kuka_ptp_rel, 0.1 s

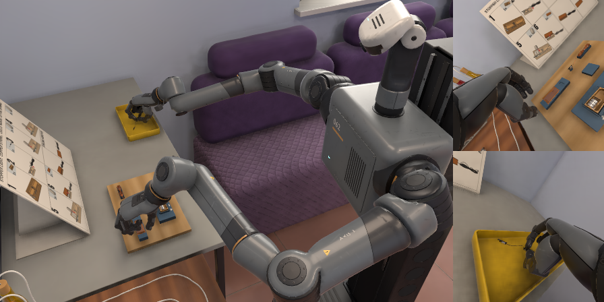R joints 17 74 -28 75 35 -32 61, 634 -647 23, 29 -10 -95, 79 -54 30, 0, tips 16 37 107, 25 56 109, 6 45 63, -13 42 57. L joints 68 28 -65 90 38 -76 70, 649 -58 80, 2 -4 -100, -99 11 -3, 29, tips 17 -24 123, 26 -70 125, 6 -69 125, -13 -40 67. Torso joints 515. Base. Camera 565 660 866, -16 -77 -62, -97 22 -2

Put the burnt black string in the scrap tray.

R: PTP_REL {A1 1.07, A2 -0.30, A3 -0.78, A4 -0.74, A5 1.36, A6 -1.20, A7 -1.49}
L: GRIP(28.2)
